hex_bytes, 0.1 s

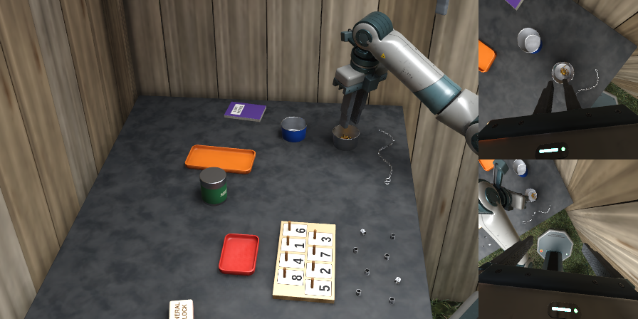R 480 563 1346, 0 100 0, 72 0 69, 128. L 246 850 1296, -11 99 13, 84 2 55, 24. Camera 1766, -2 60 80, 100 4 0

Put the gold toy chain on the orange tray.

8007F58008008008000008238218308027C67D8CF0
